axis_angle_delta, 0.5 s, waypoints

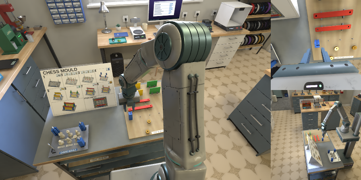R 474 104 120, 0 1 -100, 6 -100 -1, 36. Base. Camera 4 138 746, 70 -10 -71, -15 -99 0

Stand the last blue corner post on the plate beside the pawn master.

position: 0.3 -0.4 -6.6; rotation: -0.92 -0.32 -0.25 0.7
base: 0.0 0.0 0.0
